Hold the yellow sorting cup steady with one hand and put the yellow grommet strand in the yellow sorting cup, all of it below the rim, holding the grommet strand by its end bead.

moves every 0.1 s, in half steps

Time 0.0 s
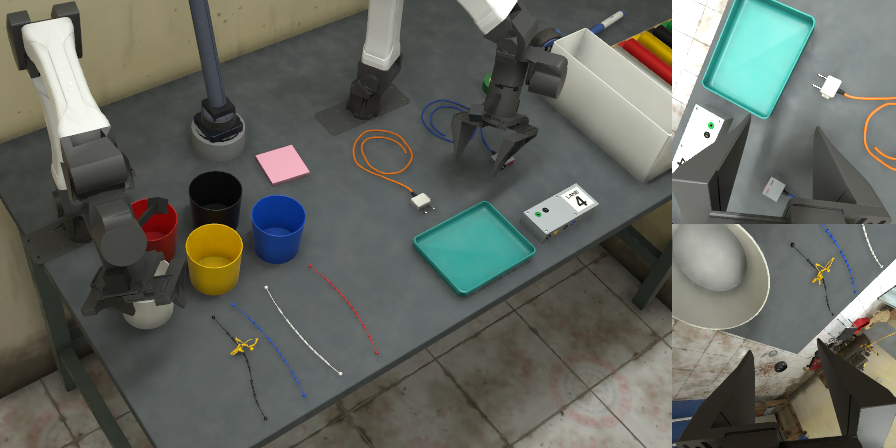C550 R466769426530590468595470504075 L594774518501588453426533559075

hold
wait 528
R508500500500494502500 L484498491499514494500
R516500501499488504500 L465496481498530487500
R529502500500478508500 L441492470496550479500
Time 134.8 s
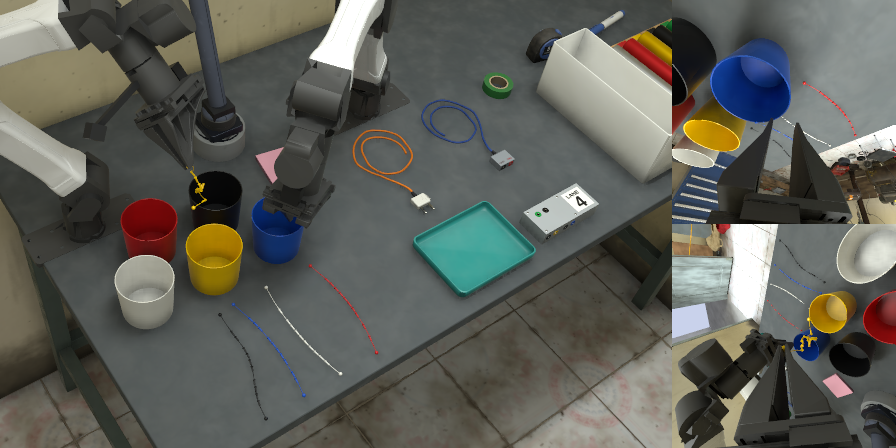C550 R473732462556576467425564519005 L509767471482592465592503460026

hold
hold
hold
hold
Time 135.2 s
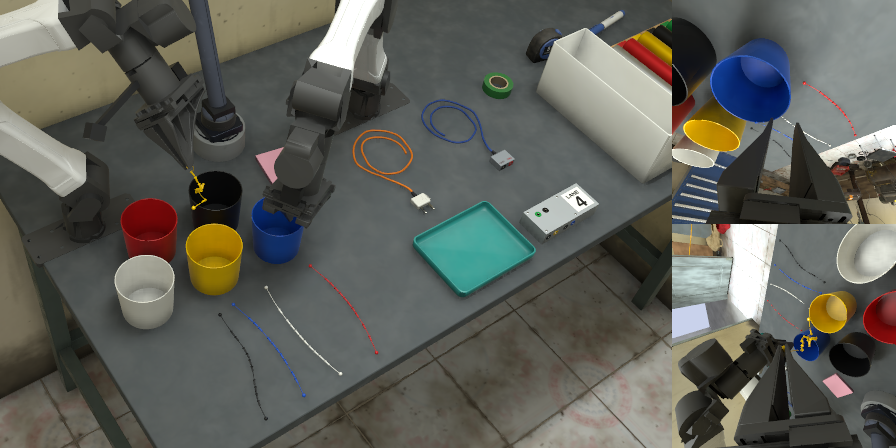C550 R473732462556576467425564519005 L509767471482592465592503460026

hold
hold
hold
hold
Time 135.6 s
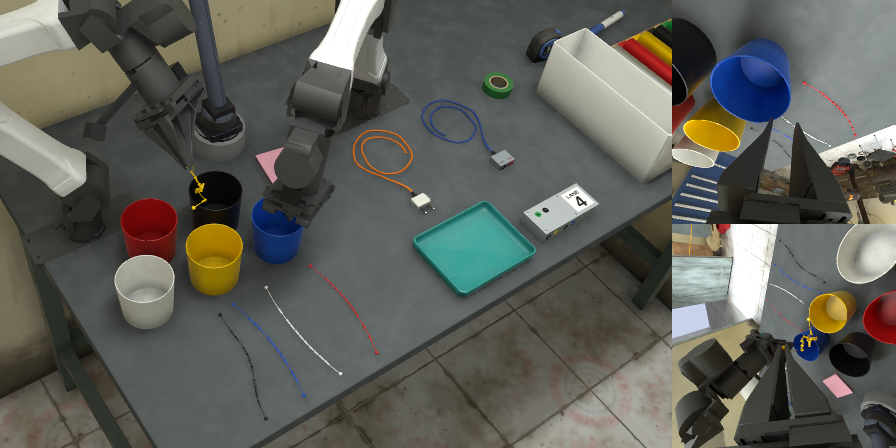C550 R473732462556576467425564519005 L509767471482592465592503460026

hold
hold
hold
hold
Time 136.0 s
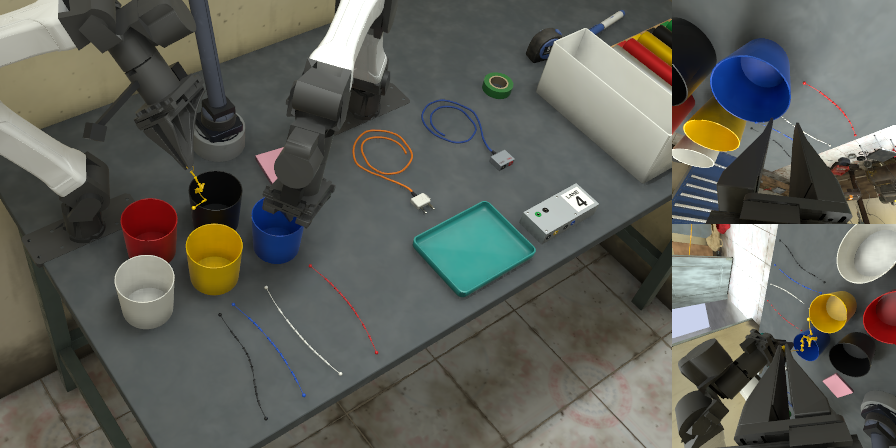C550 R473732462556576467425564519005 L509767471482592465592503460026

hold
hold
hold
hold
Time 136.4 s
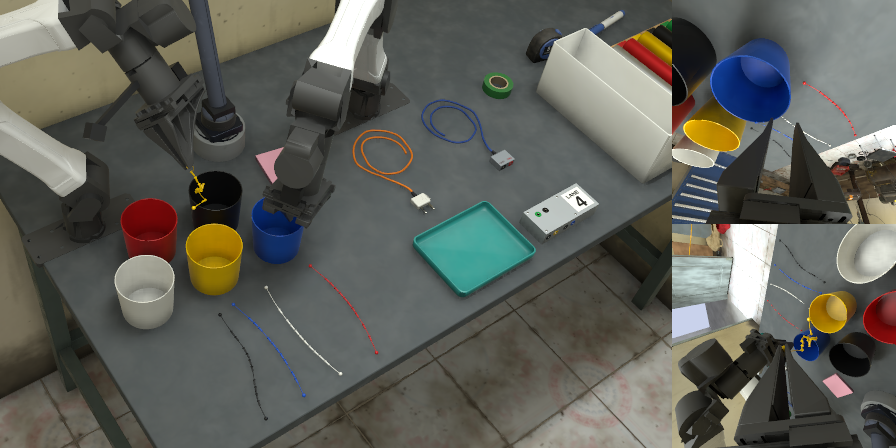C550 R473732462556576467425564519005 L509767471482592465592503460026

hold
hold
hold
hold
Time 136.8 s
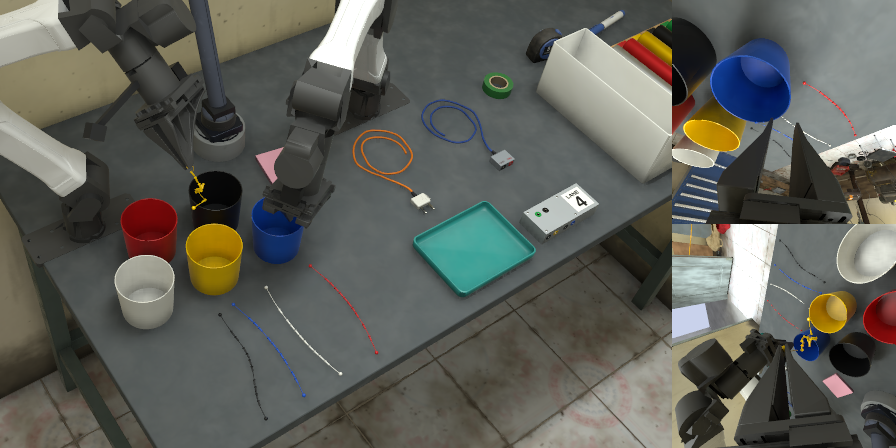C550 R473732462556576467425564519005 L509767471482592465592503460026

hold
hold
hold
hold
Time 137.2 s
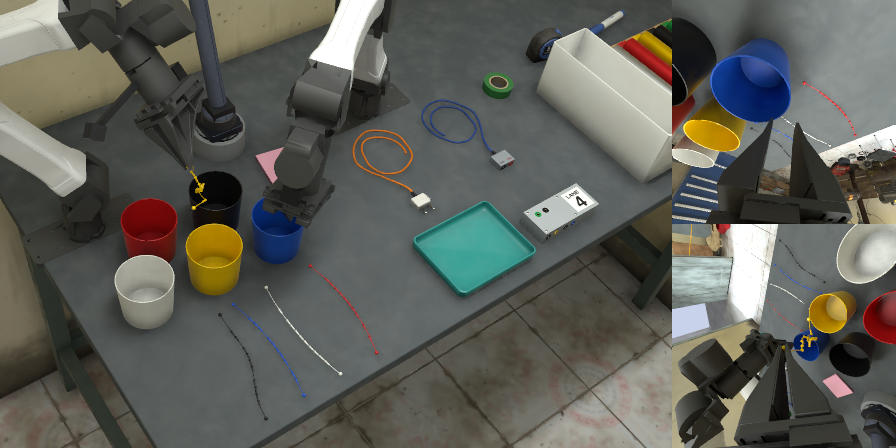C550 R473732462556576467425564519005 L509767471482592465592503460026

hold
hold
hold
hold
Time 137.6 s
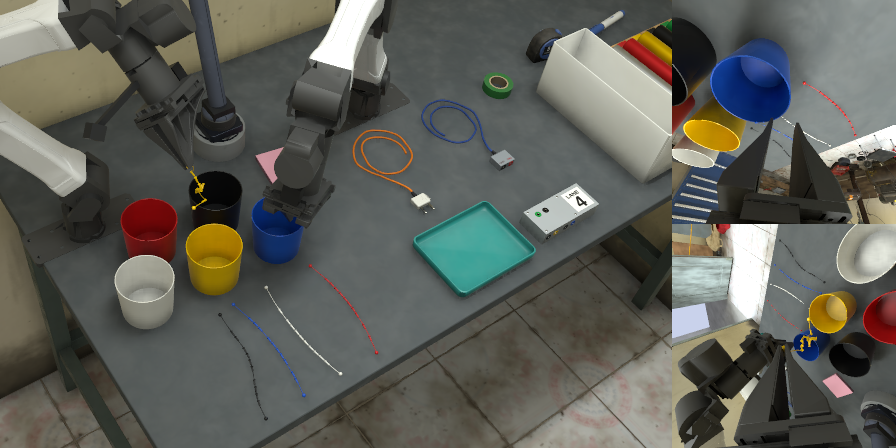C550 R473732462556576467425564519005 L509767471482592465592503460026

hold
hold
hold
hold
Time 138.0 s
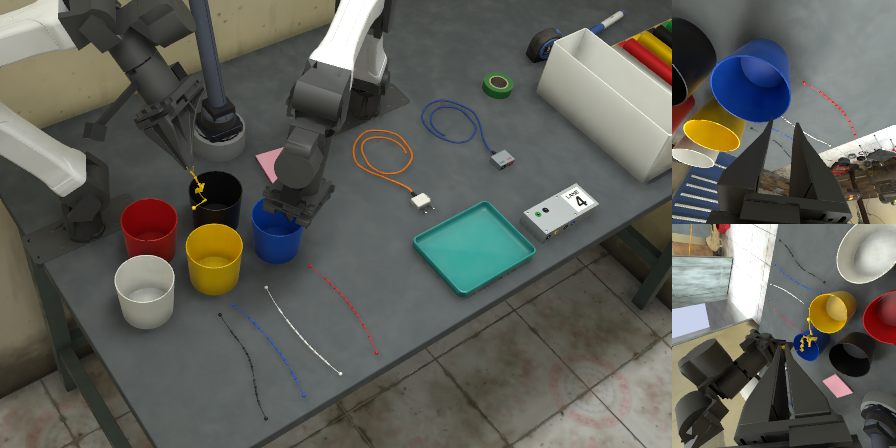C550 R473732462556576467425564519005 L509767471482592465592503460026

hold
hold
hold
hold
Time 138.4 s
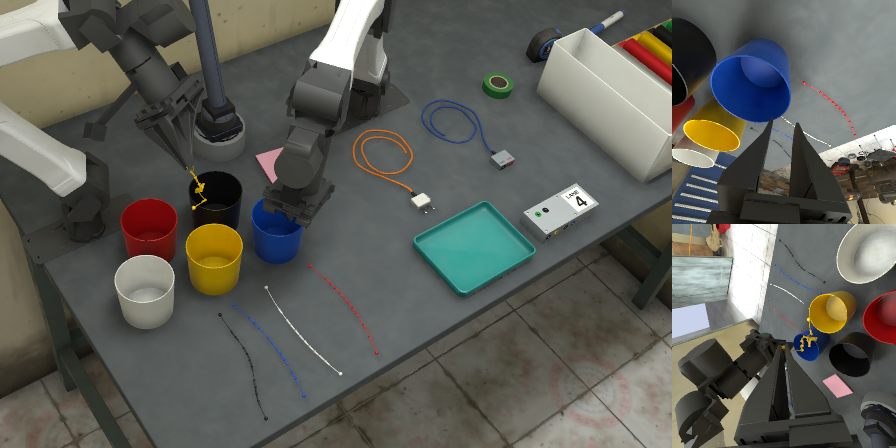C550 R473732462556576467425564519005 L509767471482592465592503460026

hold
hold
hold
hold
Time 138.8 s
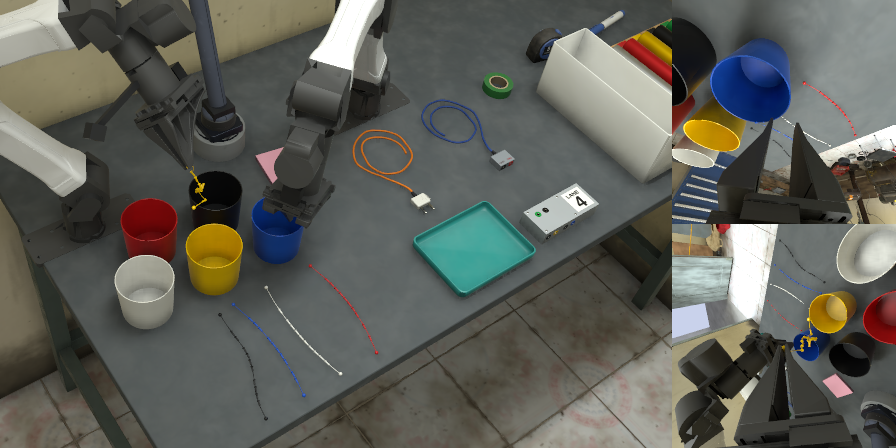C550 R473732462556576467425564519005 L509767471482592465592503460026

hold
hold
hold
hold
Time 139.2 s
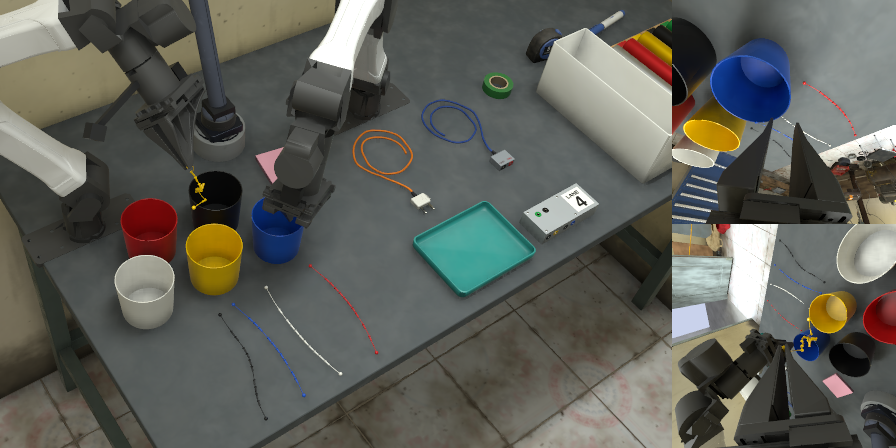C550 R473732462556576467425564519005 L509767471482592465592503460026

hold
hold
hold
hold
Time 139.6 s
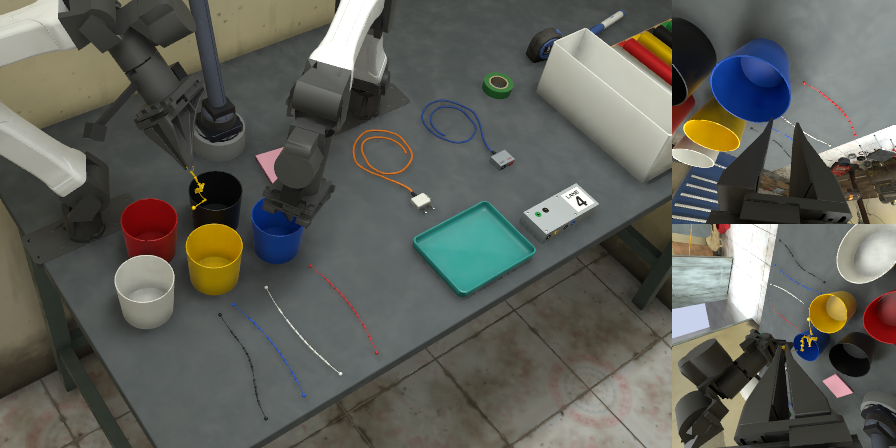C550 R473732462556576467425564519005 L509767471482592465592503460026

hold
hold
hold
hold
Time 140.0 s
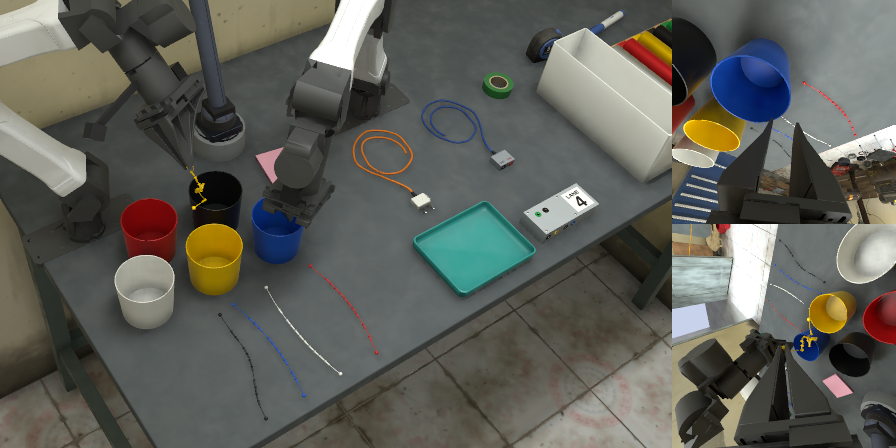C550 R473732462556576467425564519005 L509767471482592465592503460026

hold
hold
hold
hold
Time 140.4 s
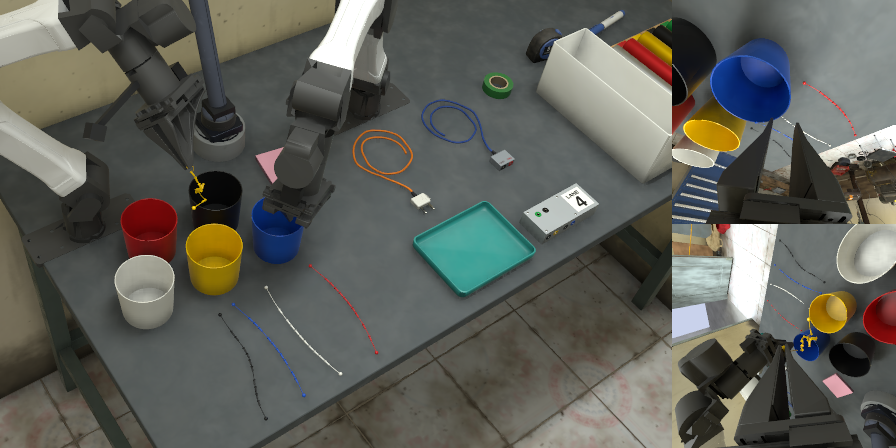C550 R473732462556576467425564519005 L509767471482592465592503460026

hold
hold
hold
hold
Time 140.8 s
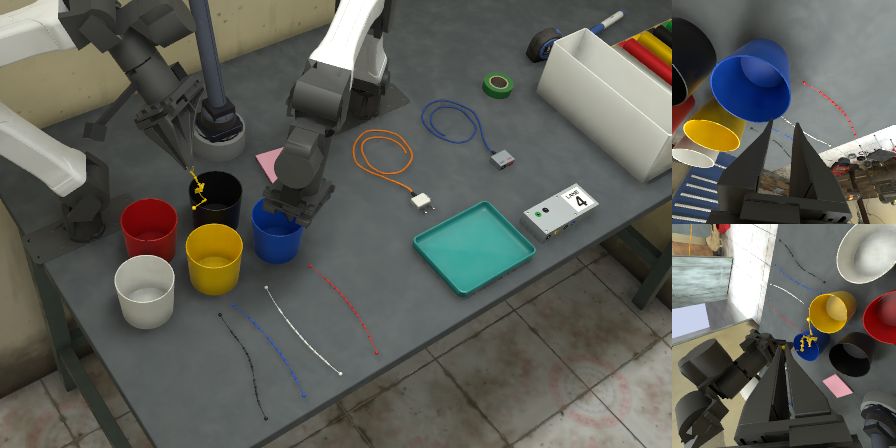C550 R473732462556576467425564519005 L509767471482592465592503460026

hold
hold
hold
hold
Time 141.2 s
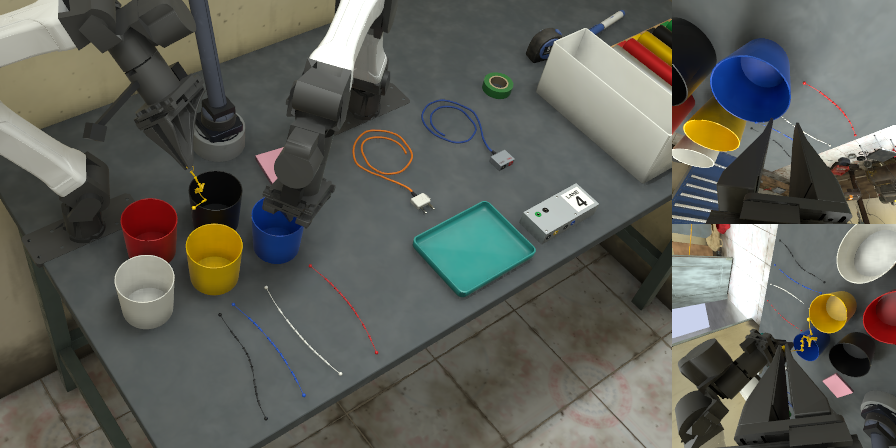C550 R473732462556576467425564519005 L509767471482592465592503460026

hold
hold
hold
hold
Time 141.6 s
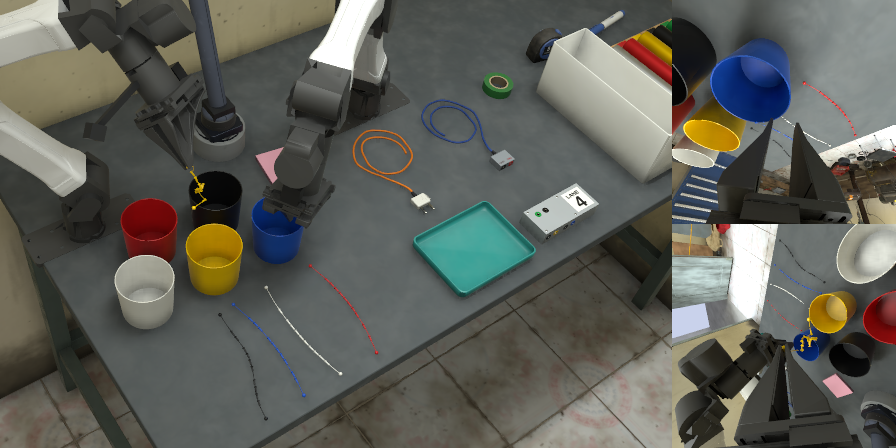C550 R473732462556576467425564519005 L509767471482592465592503460026

hold
hold
hold
hold
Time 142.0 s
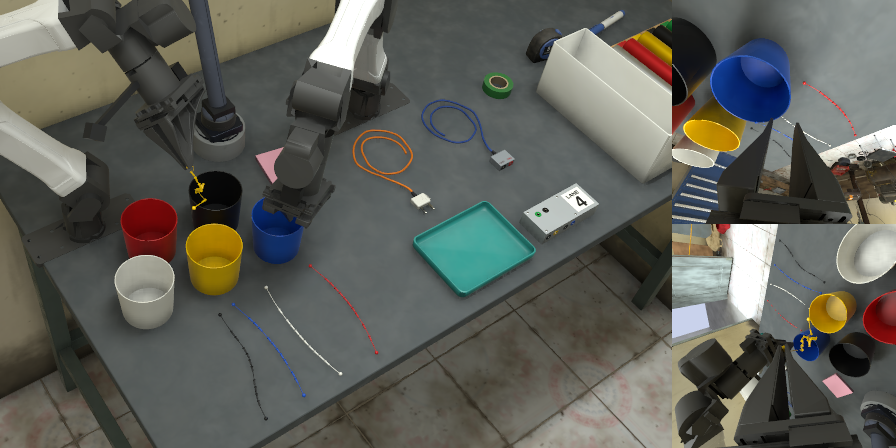C550 R473732462556576467425564519005 L509767471482592465592503460026

hold
hold
hold
hold
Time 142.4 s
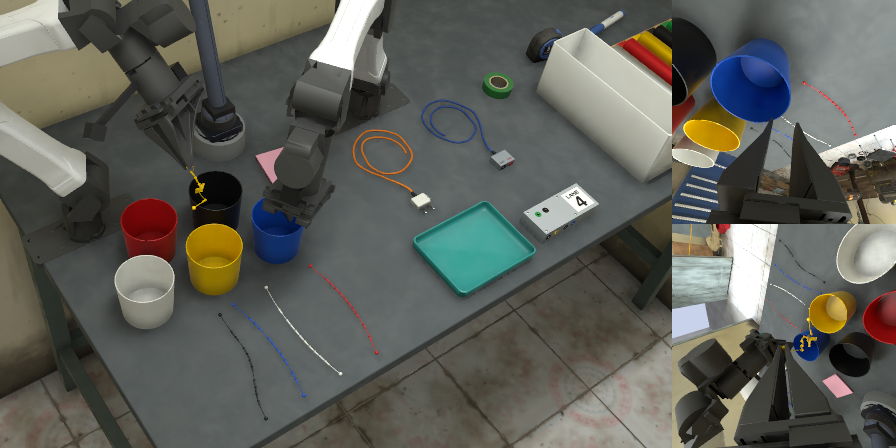C550 R473732462556576467425564519005 L509767471482592465592503460026

hold
hold
hold
hold
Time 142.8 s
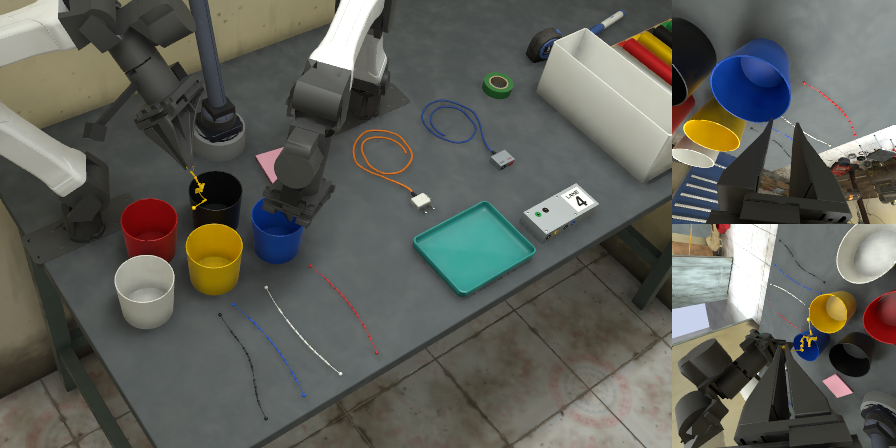C550 R473732462556576467425564519005 L509767471482592465592503460026

hold
hold
hold
hold
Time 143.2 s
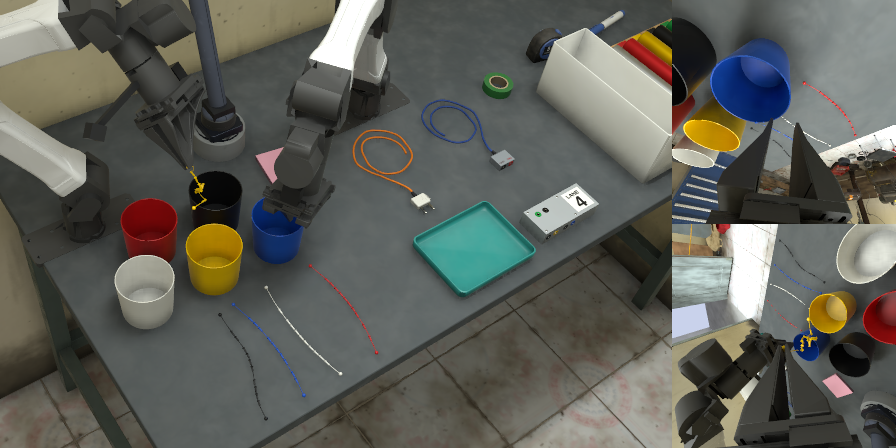C550 R473732462556576467425564519005 L509767471482592465592503460026

hold
hold
hold
hold
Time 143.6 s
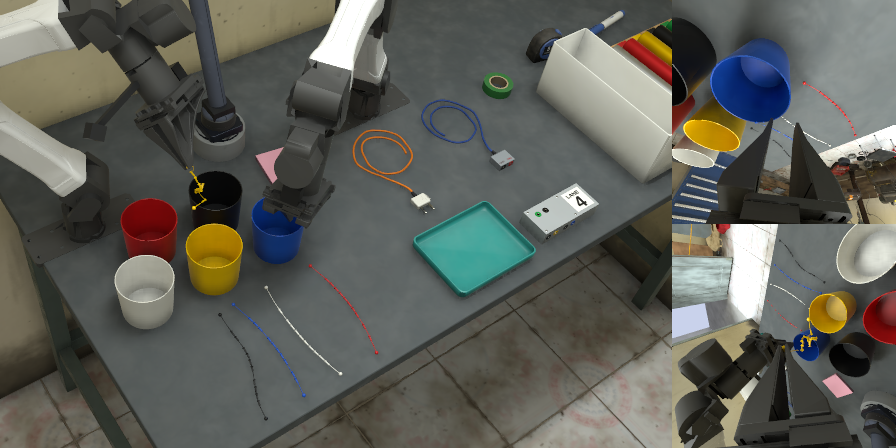C550 R473732462556576467425564519005 L509767471482592465592503460026

hold
hold
hold
hold
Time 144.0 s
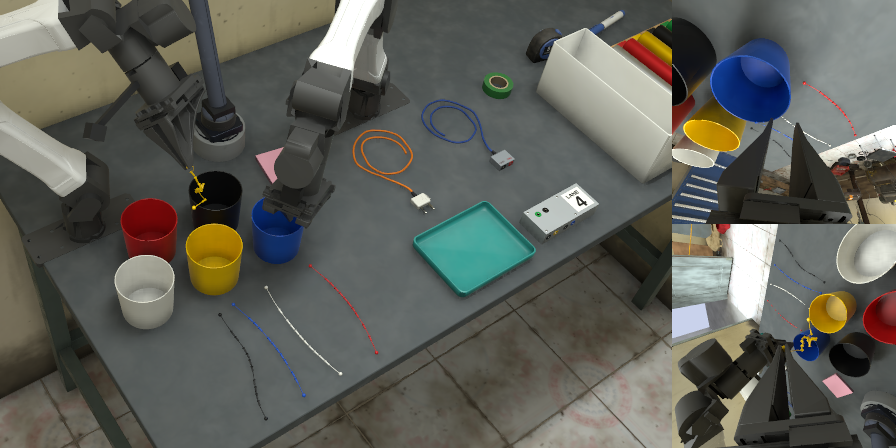C550 R473732462556576467425564519005 L509767471482592465592503460026

hold
hold
hold
hold
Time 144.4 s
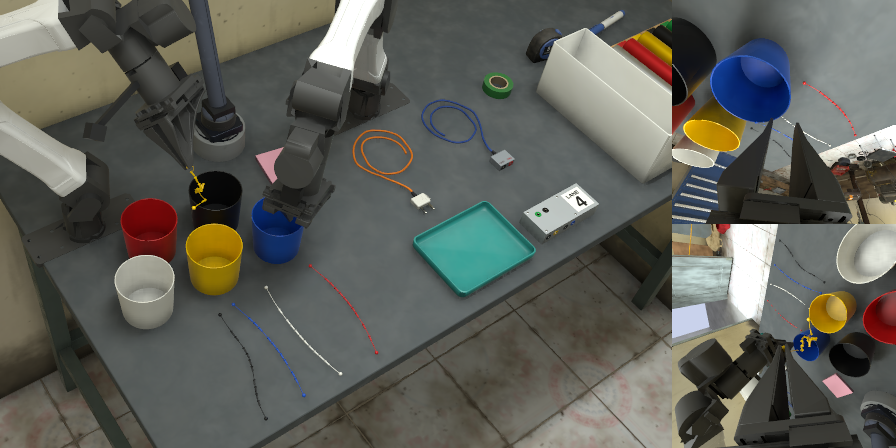C550 R473732462556576467425564519005 L509767471482592465592503460026

hold
hold
hold
hold
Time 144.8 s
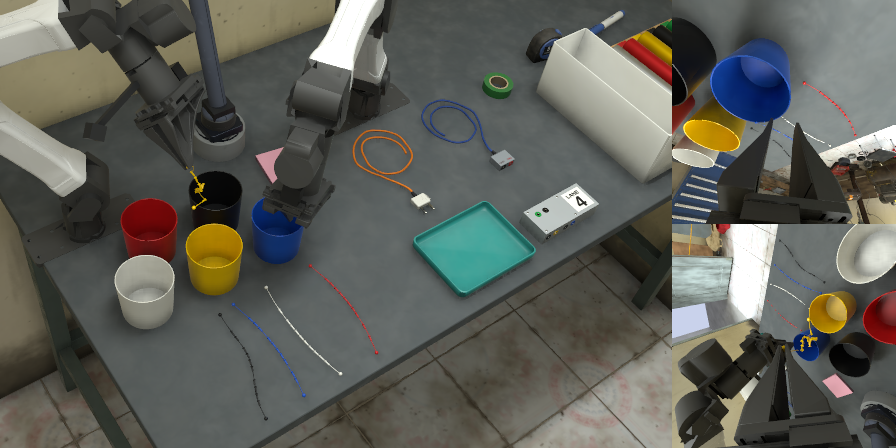C550 R473732462556576467425564519005 L509767471482592465592503460026

hold
hold
hold
hold
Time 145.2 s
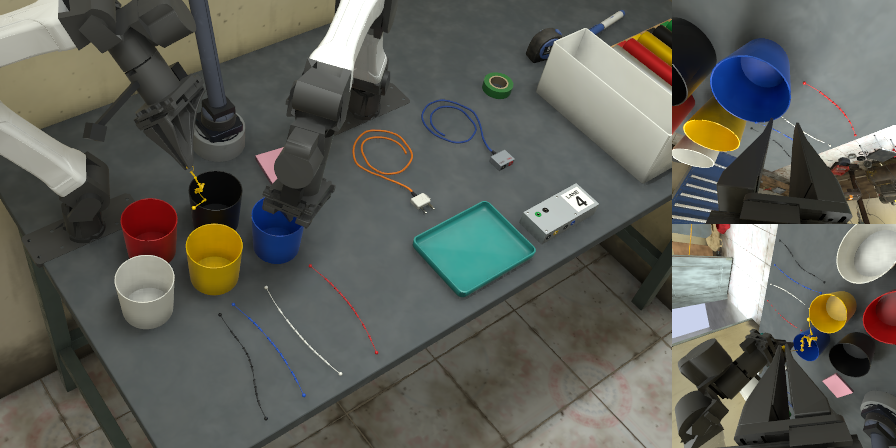C550 R473732462556576467425564519005 L509767471482592465592503460026

hold
hold
hold
hold
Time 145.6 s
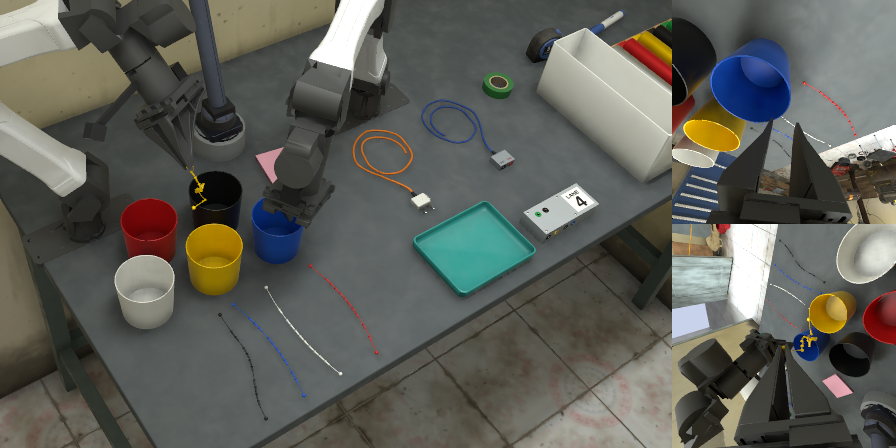C550 R473732462556576467425564519005 L509767471482592465592503460026

hold
hold
hold
hold
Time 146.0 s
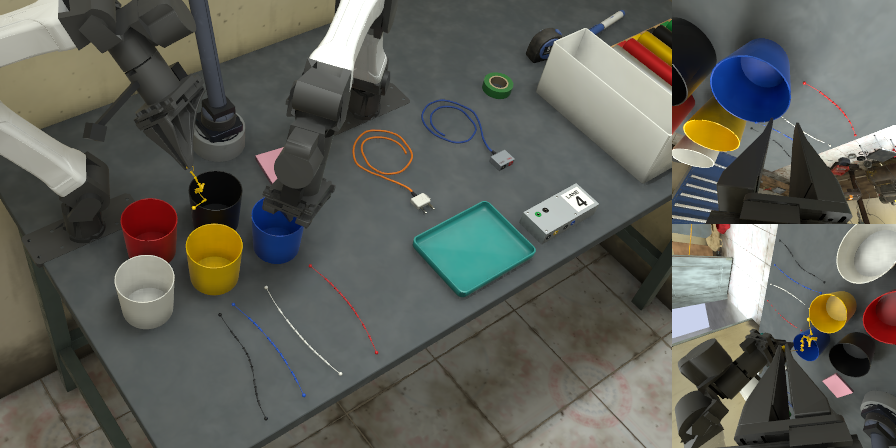C550 R473732462556576467425564519005 L509767471482592465592503460026

hold
hold
hold
hold
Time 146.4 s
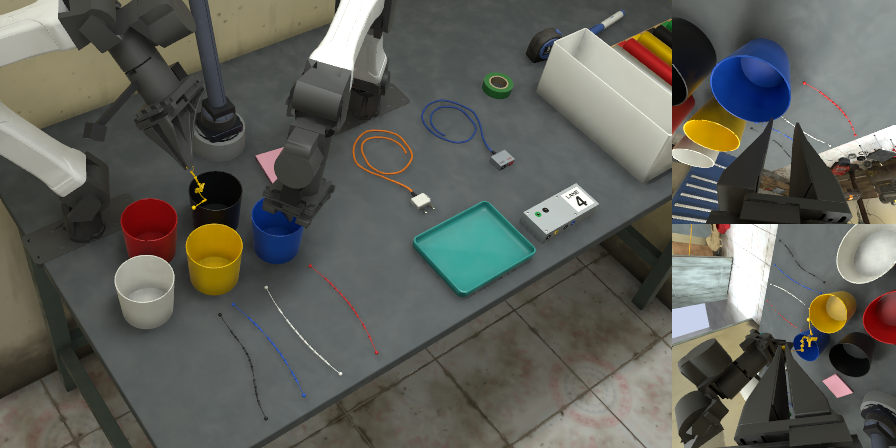C550 R473732462556576467425564519005 L509767471482592465592503460026

hold
hold
hold
hold
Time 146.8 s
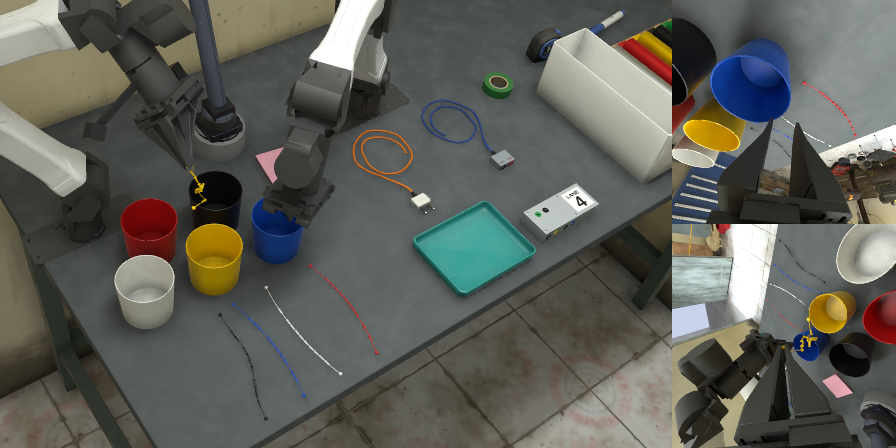C550 R473732462556576467425564519005 L509767471482592465592503460026

hold
hold
hold
hold
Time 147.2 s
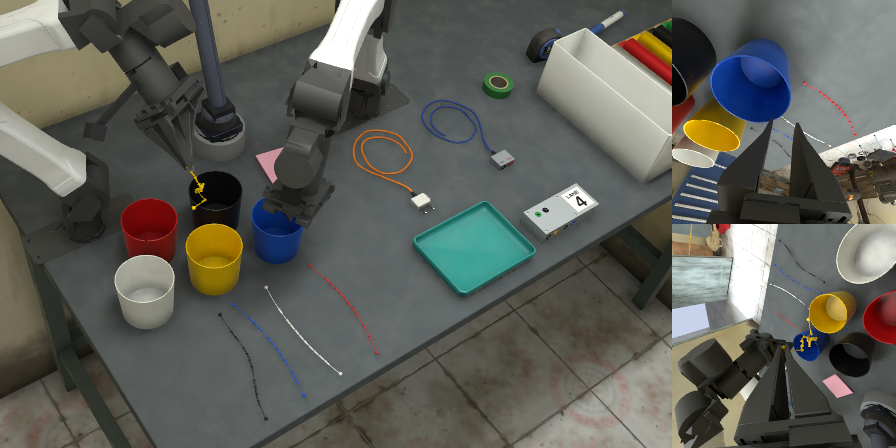C550 R473732462556576467425564519005 L509767471482592465592503460026

hold
hold
hold
hold
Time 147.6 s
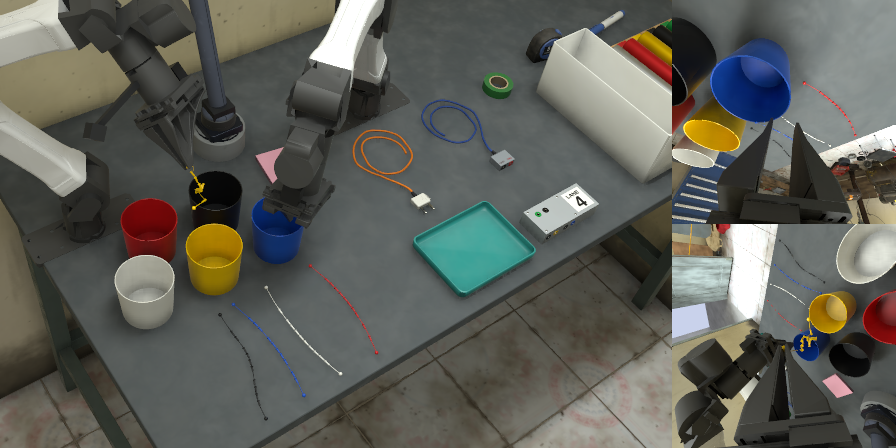C550 R473732462556576467425564519005 L509767471482592465592503460026

hold
hold
hold
hold
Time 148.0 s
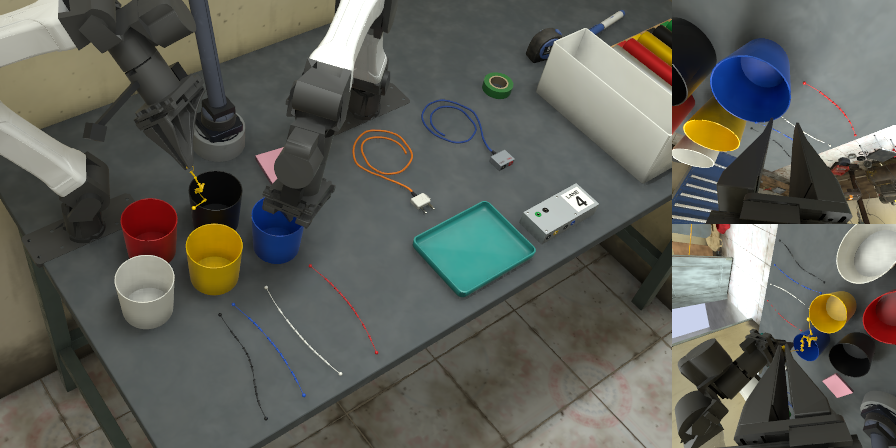C550 R473732462556576467425564519005 L509767471482592465592503460026

hold
hold
hold
hold
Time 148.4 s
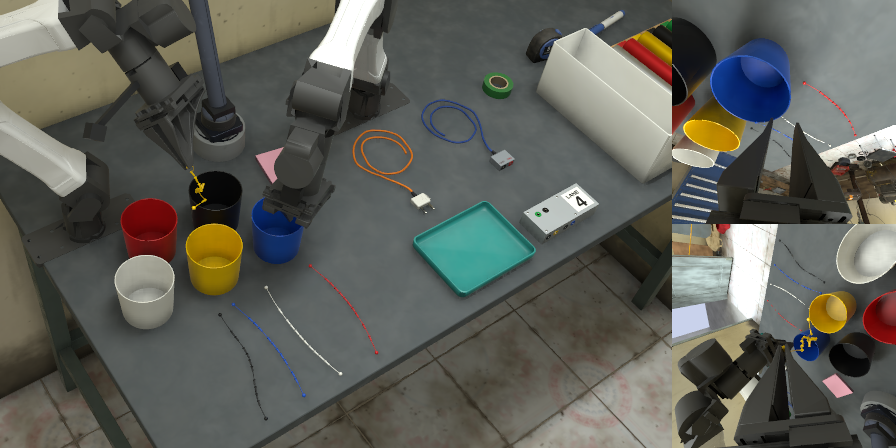C550 R473732462556576467425564519005 L509767471482592465592503460026

hold
hold
hold
hold
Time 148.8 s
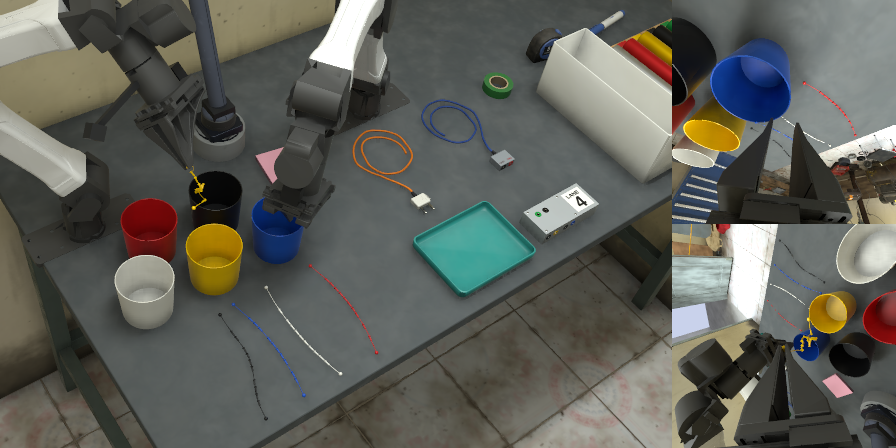C550 R473732462556576467425564519005 L509767471482592465592503460026

hold
hold
hold
hold
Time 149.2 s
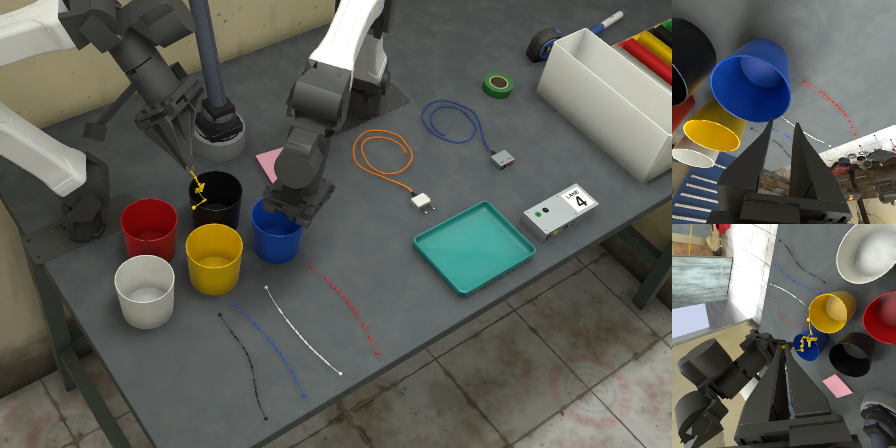C550 R473732462556576467425564519005 L509767471482592465592503460026

hold
hold
hold
hold
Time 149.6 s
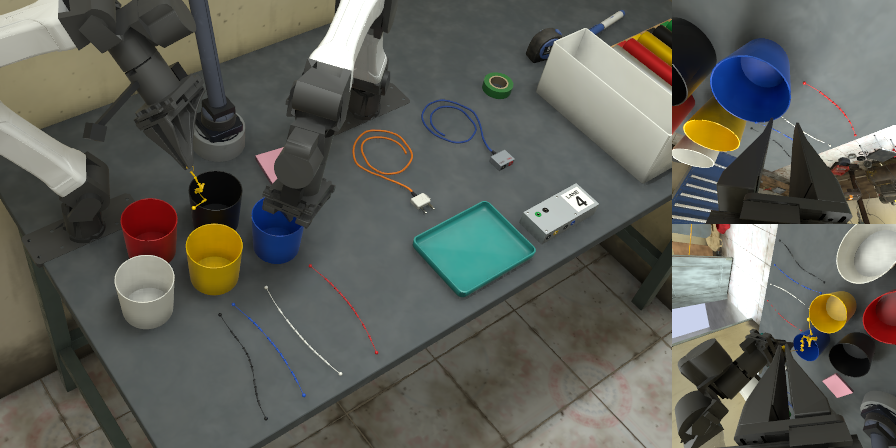C550 R473732462556576467425564519005 L509767471482592465592503460026

hold
hold
hold
hold
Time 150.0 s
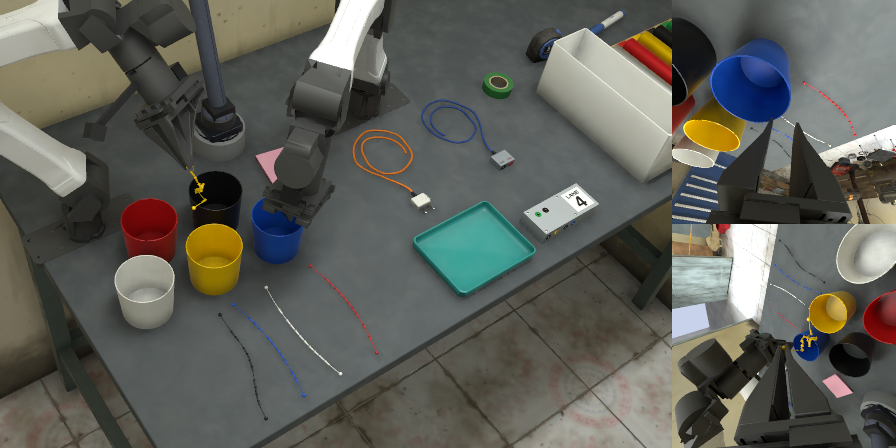C550 R473732462556576467425564519005 L509767471482592465592503460026

hold
hold
hold
hold
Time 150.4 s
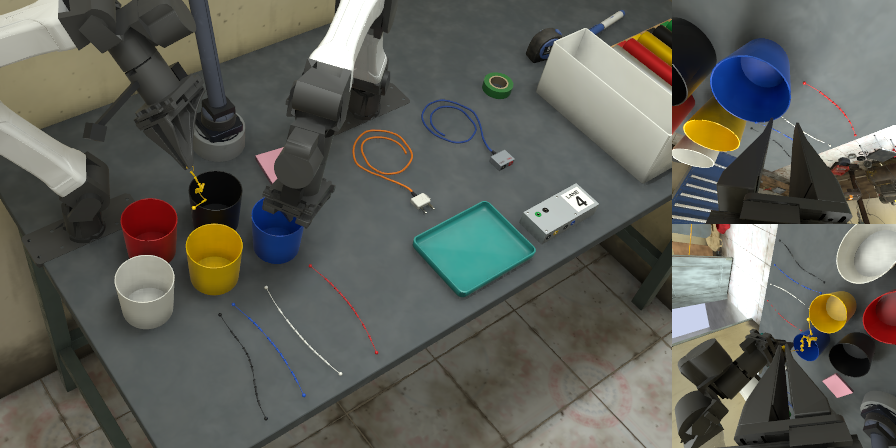C550 R473732462556576467425564519005 L509767471482592465592503460026

hold
hold
hold
hold
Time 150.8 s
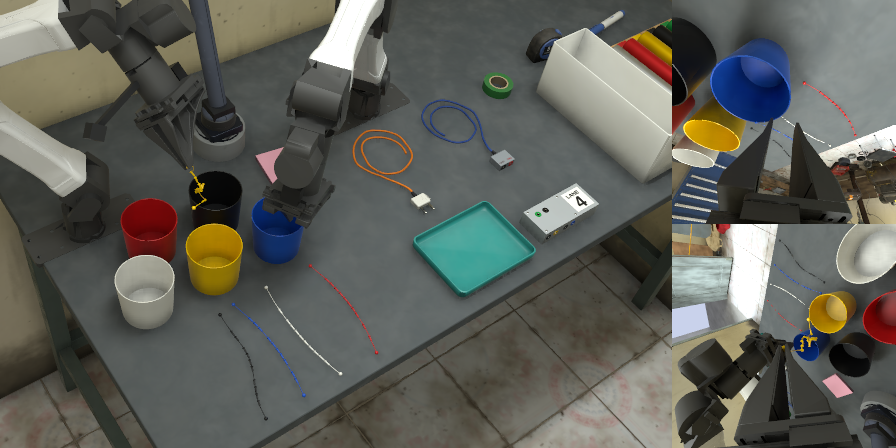C550 R473732462556576467425564519005 L509767471482592465592503460026

hold
hold
hold
hold
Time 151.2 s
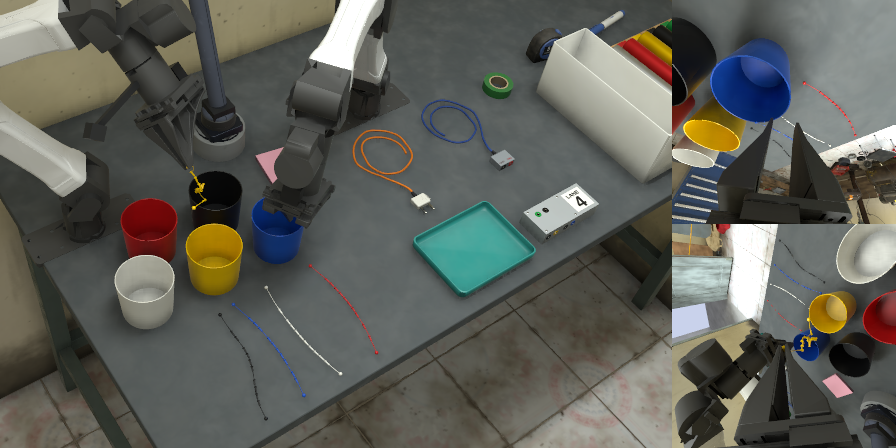C550 R473732462556576467425564519005 L509767471482592465592503460026

hold
hold
hold
hold
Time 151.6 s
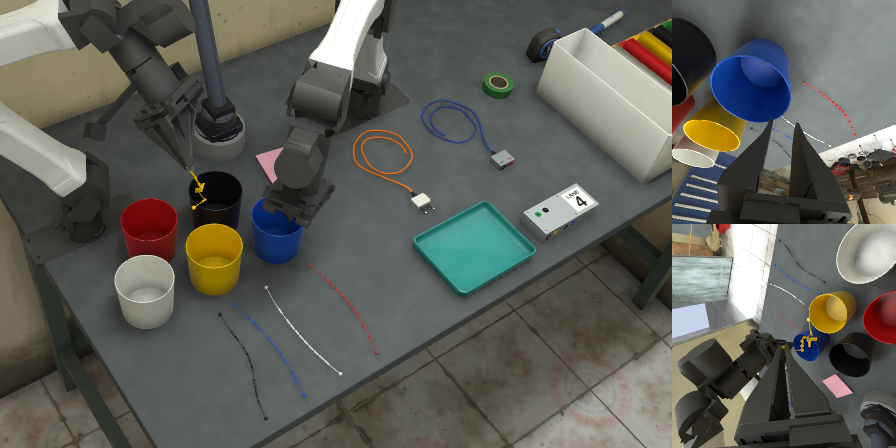C550 R473732462556576467425564519005 L509767471482592465592503460026

hold
hold
hold
hold
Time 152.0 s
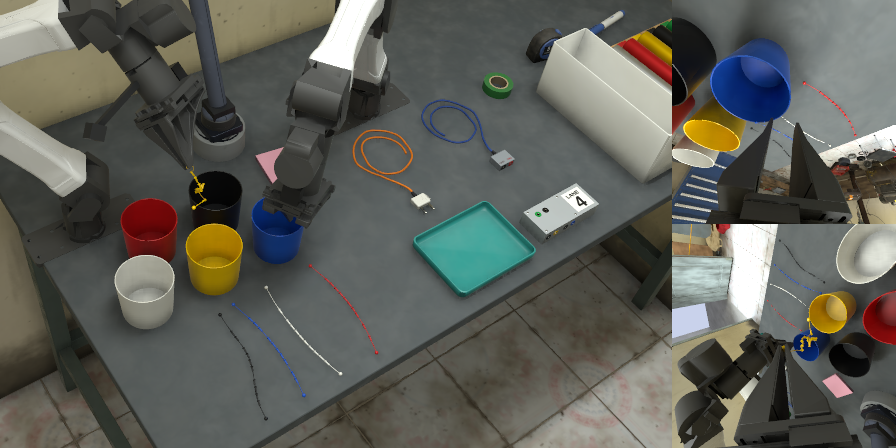C550 R473732462556576467425564519005 L509767471482592465592503460026

hold
hold
hold
hold
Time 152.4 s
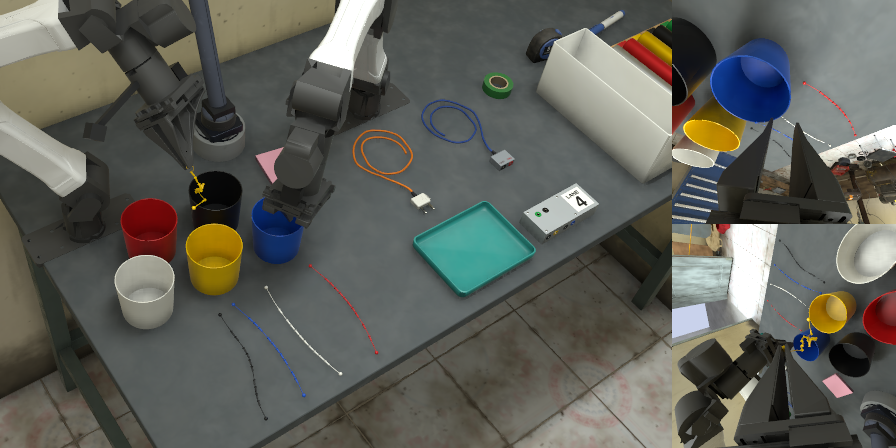C550 R473732462556576467425564519005 L509767471482592465592503460026

hold
hold
hold
hold
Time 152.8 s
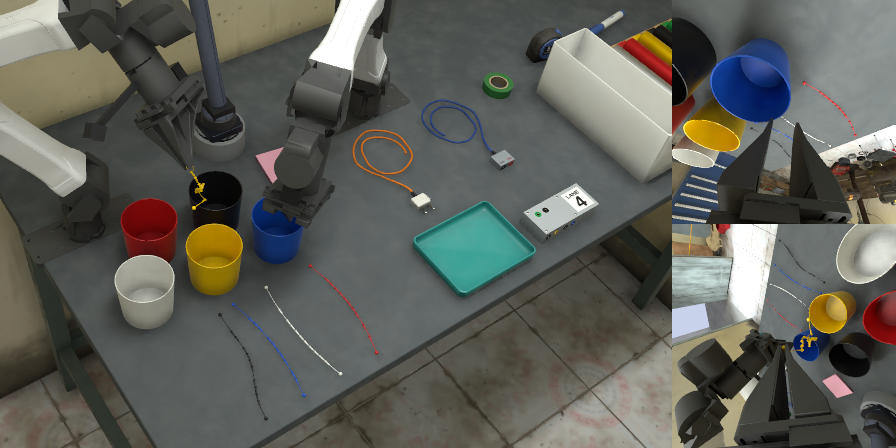C550 R473732462556576467425564519005 L509767471482592465592503460026

hold
hold
hold
hold
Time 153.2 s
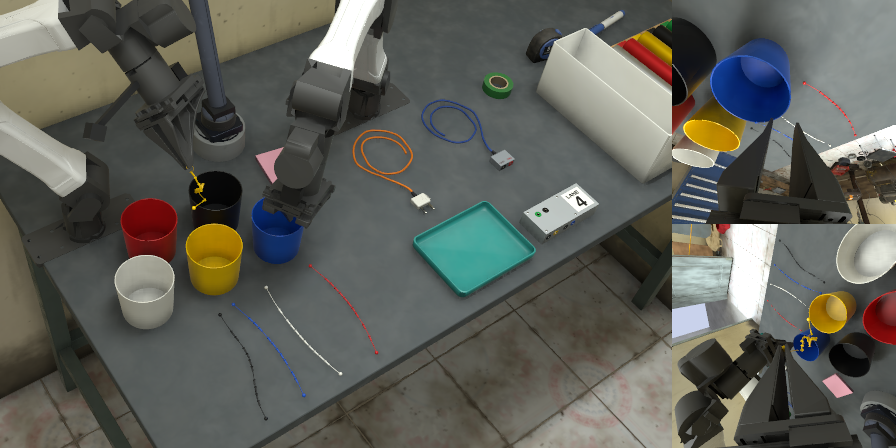C550 R473732462556576467425564519005 L509767471482592465592503460026

hold
hold
hold
hold
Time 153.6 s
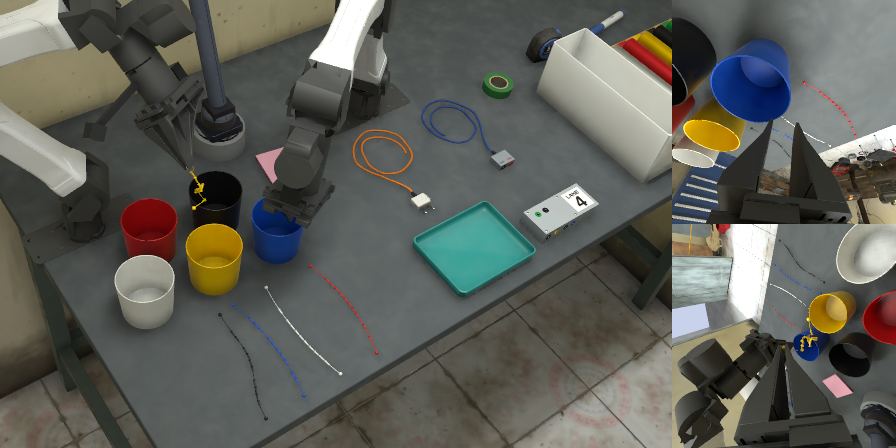C550 R473732462556576467425564519005 L509767471482592465592503460026

hold
hold
hold
hold
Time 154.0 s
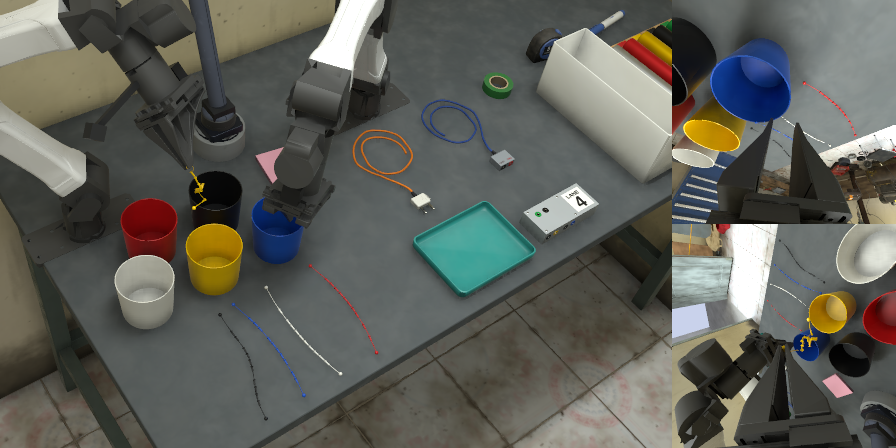C550 R473732462556576467425564519005 L509767471482592465592503460026

hold
hold
hold
hold
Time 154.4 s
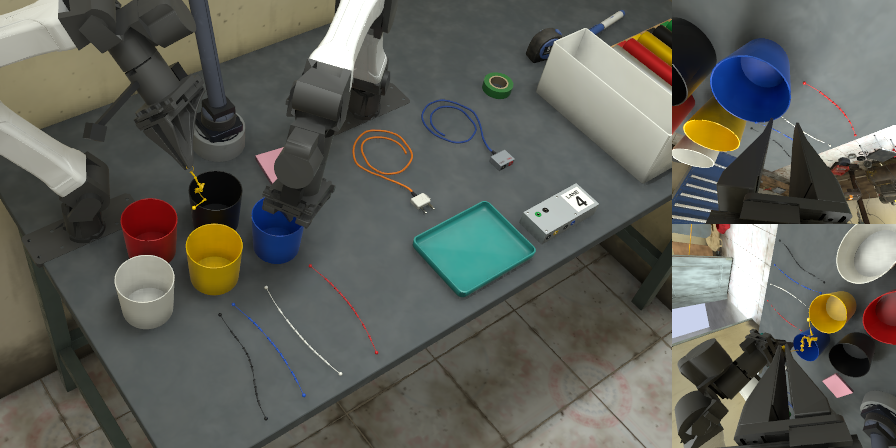C550 R473732462556576467425564519005 L509767471482592465592503460026

hold
hold
hold
hold
